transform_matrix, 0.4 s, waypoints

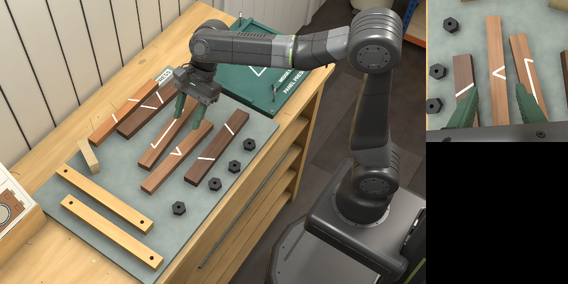R 507 216 137, 1 47 -88, 100 -2 0, 48. Base. Camera -26 854 1175, 34 -48 -81, -82 -58 0
matrix: 0.015 1.000 0.012 0.507 0.881 -0.019 0.472 0.216 0.472 0.004 -0.881 0.137; gripper: 0.048
base: 0.000 0.000 0.000

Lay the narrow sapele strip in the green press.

matrix: 0.020 1.000 0.018 0.508 0.762 -0.027 0.647 0.256 0.647 0.000 -0.762 0.070
